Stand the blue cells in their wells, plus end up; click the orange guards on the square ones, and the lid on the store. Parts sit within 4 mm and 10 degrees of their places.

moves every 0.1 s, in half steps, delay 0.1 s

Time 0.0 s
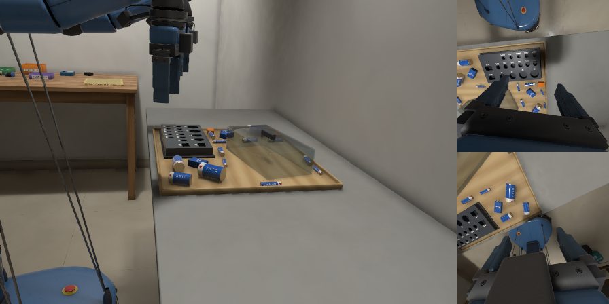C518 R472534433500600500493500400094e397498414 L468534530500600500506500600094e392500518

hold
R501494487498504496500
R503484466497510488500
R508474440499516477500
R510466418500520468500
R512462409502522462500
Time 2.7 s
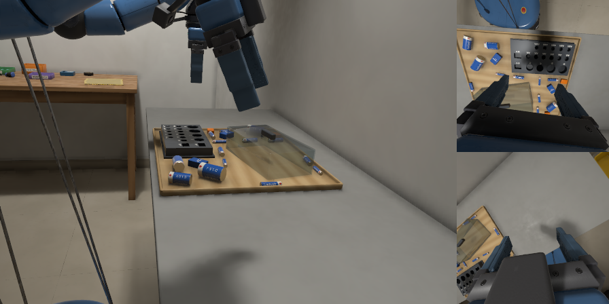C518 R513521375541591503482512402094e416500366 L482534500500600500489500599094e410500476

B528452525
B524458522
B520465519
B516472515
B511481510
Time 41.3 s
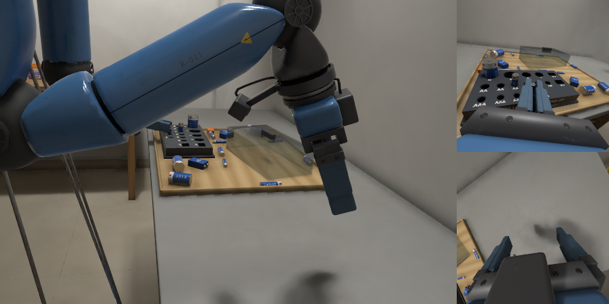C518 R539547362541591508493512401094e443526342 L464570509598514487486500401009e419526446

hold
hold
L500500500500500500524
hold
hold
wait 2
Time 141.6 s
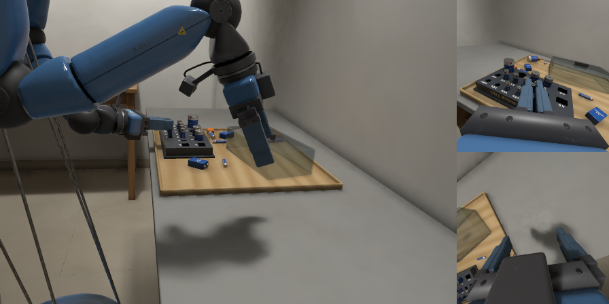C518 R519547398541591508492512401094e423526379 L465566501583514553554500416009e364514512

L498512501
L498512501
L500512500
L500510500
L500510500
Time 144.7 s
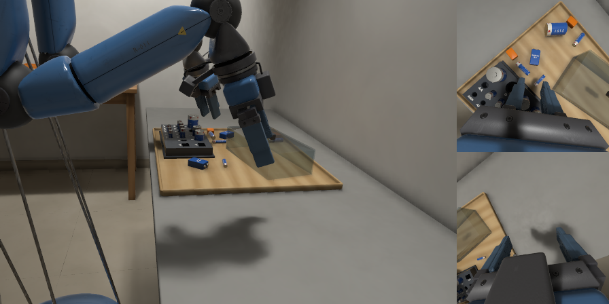C518 R519547398541591508492512401094e423526379 L493563519526593527575498434034e402526485

L528512532457508542500
L528510536461504538500
L529508540467498531500
L532510541472496527500
L531512539479494522500
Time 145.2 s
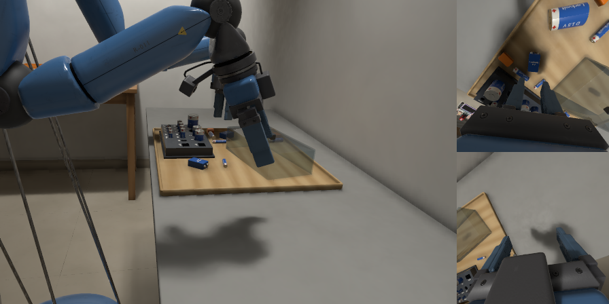C518 R519547398541591508492512401094e423526379 L502566528490599488573499432034e436516501

L527516534485492515500
L522520528491492510500
L513524516496494506500
L505524507
L500516500
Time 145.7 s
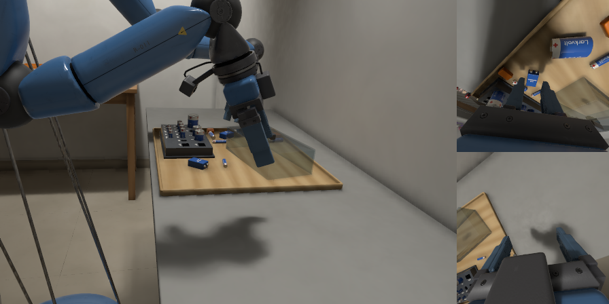C518 R519547398541591508492512401094e423526379 L509571537478594473577500436034e453502514

L500504500
hold
hold
hold
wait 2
L500508500
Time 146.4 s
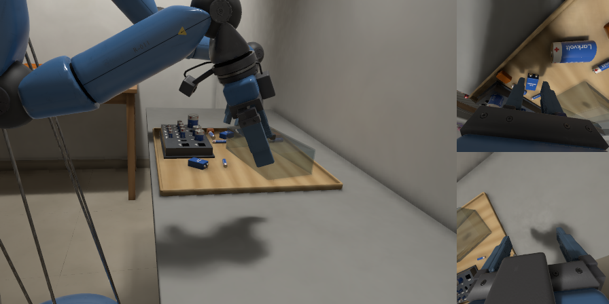C518 R519547398541591508492512401094e423526379 L509573537478594474577500436034e453501514

L500518500
L500524500
L500524500
L500522500
L501516502
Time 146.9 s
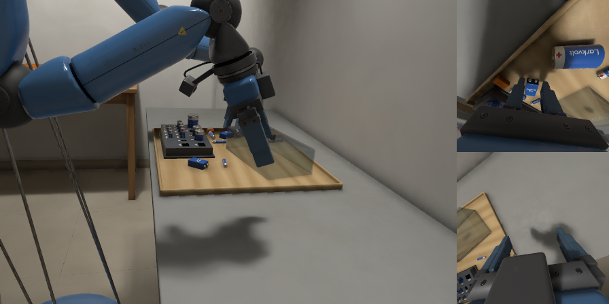C518 R519547398541591508492512401094e423526379 L509578537478594473577500436034e455499515

L500512500
L500506500
L500502500
hold
hold
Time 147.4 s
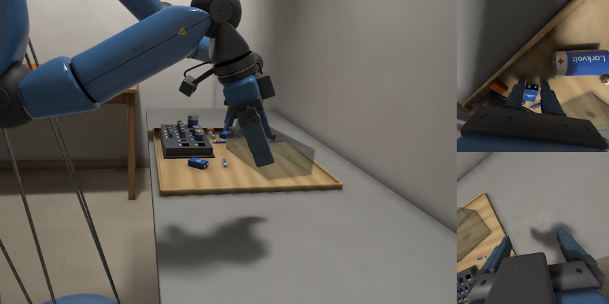C518 R519547398541591508492512401094e423526379 L509581537478594474577500436034e456498516

hold
L500500500500498500466
hold
hold
hold
hold
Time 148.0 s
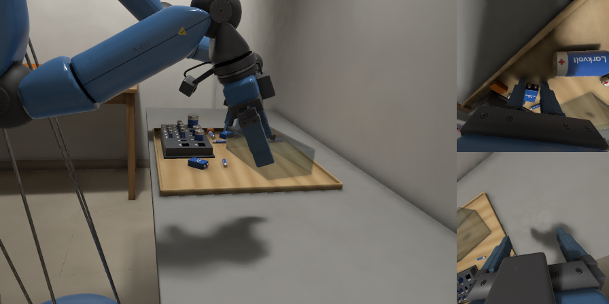C518 R519547398541591508492512401094e423526379 L509581537479594473578500437026e456498516

hold
L500492500
L498478501503502501500
L494472500508502499500
L487472495513502495500
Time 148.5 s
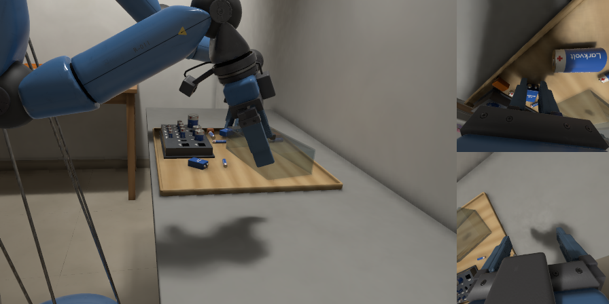C518 R519547398541591508492512401094e423526379 L509578537479594475577501436025e455499515

L482472488516506487500
L481470480518510482500
L483470468519514477500
L488470460519518468500
L491470452521522461500
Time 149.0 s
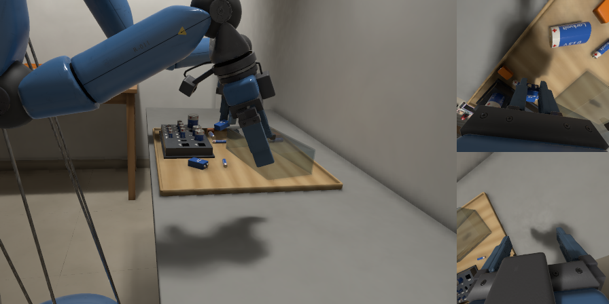C518 R519547398541591508492512401094e423526379 L505570532494600493572499430025e439515503

L497470445521526457500
L499468440523528451500
L497464436526528448500
L492462434528524447500
L486464434529522445500
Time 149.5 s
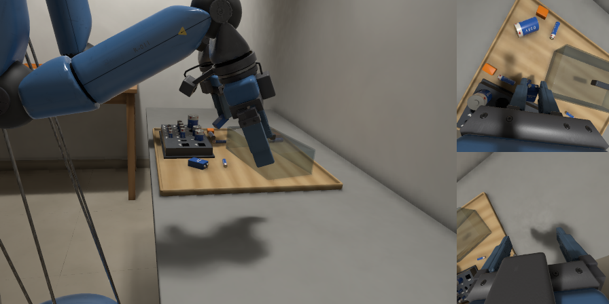C518 R519547398541591508492512401094e423526379 L504561516538592512550491414025e410525488

L476468436532518446500
L465474436533514448500
L460484439529512449500
L459498441523514456500
L464510444519516462500
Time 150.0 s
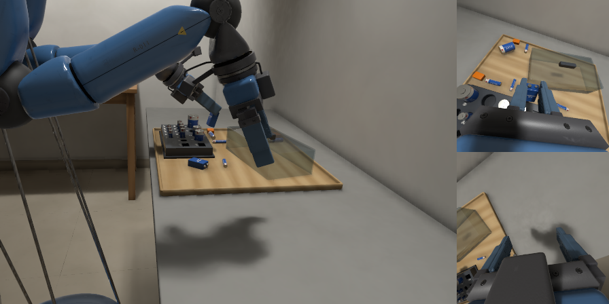C518 R519547398541591508492512401094e423526379 L495554499577558526534497406025e373522483

L471522451514516466500
L477530460509516475500
L485534474505510485500
L494530490501504493500
L497518499
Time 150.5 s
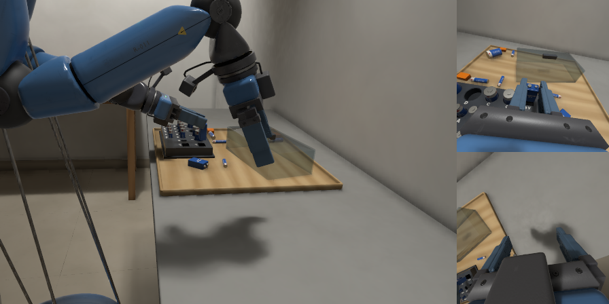C518 R519547398541591508492512401094e423526379 L489561488591535520522500402025e360517492

hold
hold
L500498500
hold
L500498500499500498500
hold
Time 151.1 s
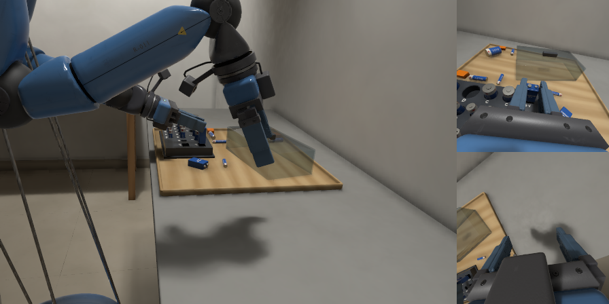C518 R519547398541591508492512401094e423526379 L488562488591535520522500402025e360517492

hold
L500500500
L501502502
L499506503
L499508503
L500510500
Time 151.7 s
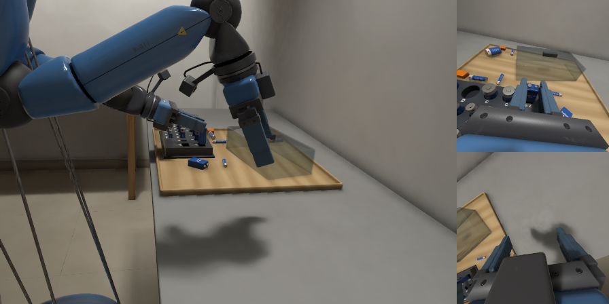C518 R519547398541591508492512401094e423526379 L488563488592535520522500402025e360517492

L500510500502500499500
L500510500
L500512500
L500512500
L498510501
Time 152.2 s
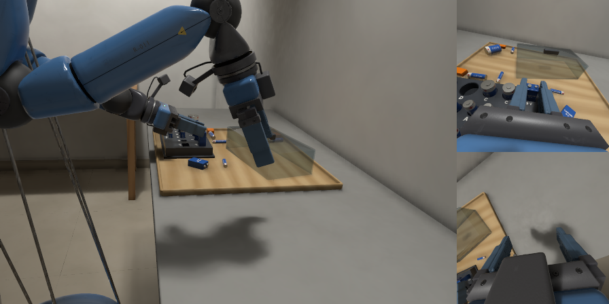C518 R519547398541591508492512401094e423526379 L488566488592534520522501402025e361518492

L498510501
L500512500
L500510500
L500506500
hold
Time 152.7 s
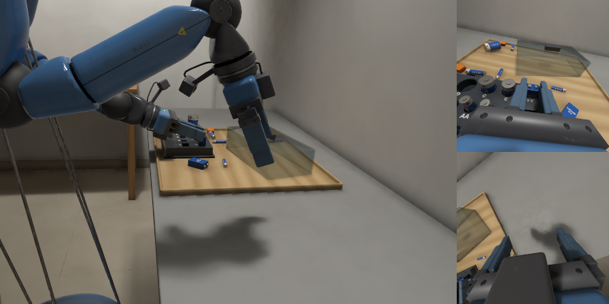C518 R519547398541591508492512401094e423526379 L488569488592534520522500402025e362518491

hold
L500500500500498500510
L500500500500498500505
hold
hold
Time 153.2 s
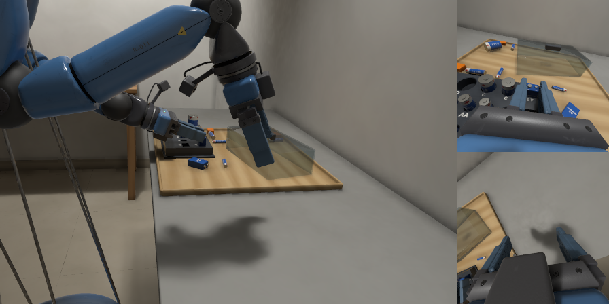C518 R519547398541591508492512401094e423526379 L488569488592534521522500403025e363518492

L500498500
L500494500
L498490501
L498488501
L500488500
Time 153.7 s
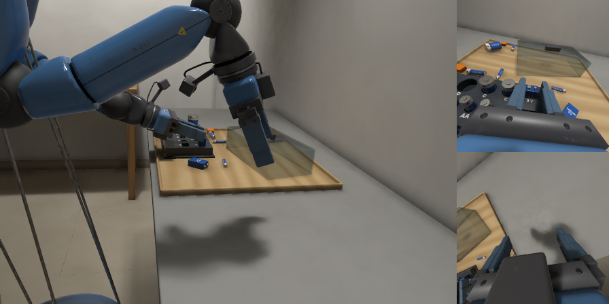C518 R519547398541591508492512401094e423526379 L488568488592534521522500403030e362518492

L500488500
L500488500
L501488502497500499500
L500488504496498500500
L499490509494494502500
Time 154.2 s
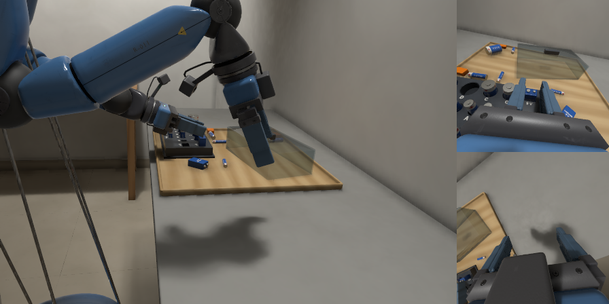C518 R519547398541591508492512401094e423526379 L488565489592534521522500403030e361517492

L501490513495492504500
L503490514493490503500
L502492516491490504500
L502490521490486506500
L501490528486482508500
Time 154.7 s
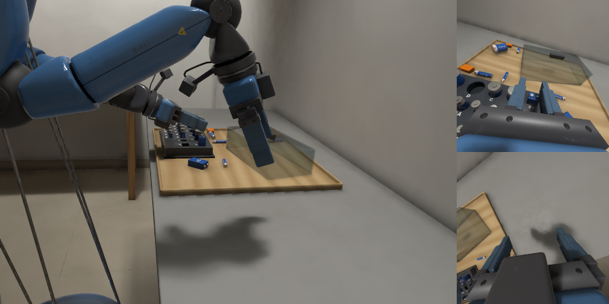C518 R519547398541591508492512401094e423526379 L489562492589538525530494405030e361518490

L504488542476472514500
L505490554463464522500
L508492555457460526500
L511496552451460529500
L512500549449460530500
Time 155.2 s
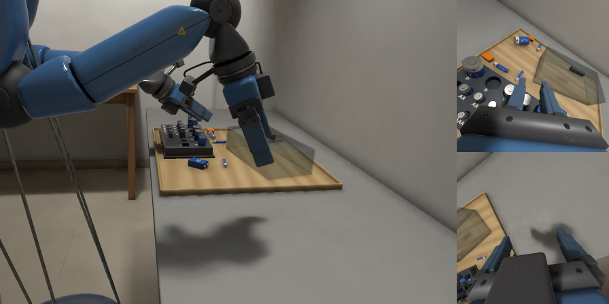C518 R519547398541591508492512401094e423526379 L490560504572560535557477421030e367520484

L514504549448460530500
L510508550448460530500
L506512552450458531500
L500516552453456532500
L497518551453456532500
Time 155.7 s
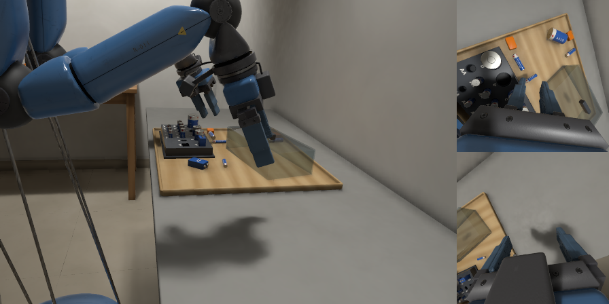C518 R519547398541591508492512401094e423526379 L493561518540590519588468464030e395526482

L494522548455456532500
L494524544454456530500
L498524538455458527500
L501524530460464523500
L501528519473476513500
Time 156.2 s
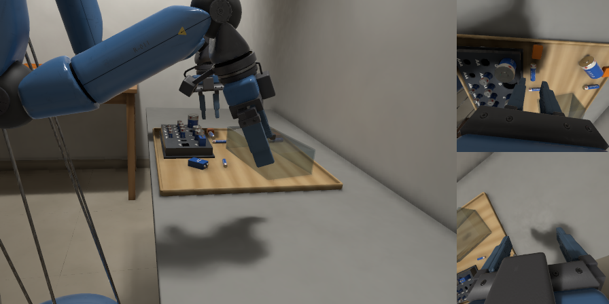C518 R519547398541591508492512401094e423526379 L492568531512598486599490514030e418523496

L501530508485488506500
L501520502
hold
hold
hold
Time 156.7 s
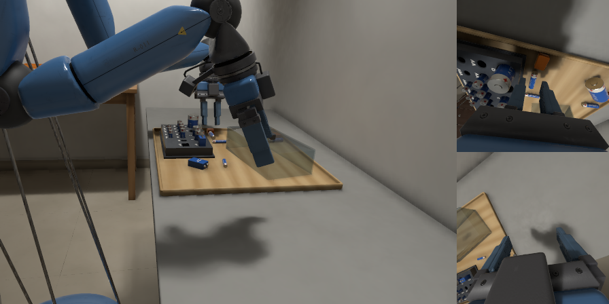C518 R519547398541591508492512401094e423526379 L492573533507596473596500526030e423521502

hold
hold
hold
L500508500500500500492
L500518500
L500524500
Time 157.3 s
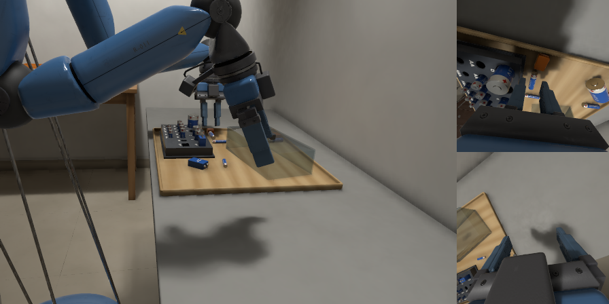C518 R519547398541591508492512401094e423526379 L492575533507596473597500526030e423521502

L500524500
L500520500
L500516500
L500512500
L500506500
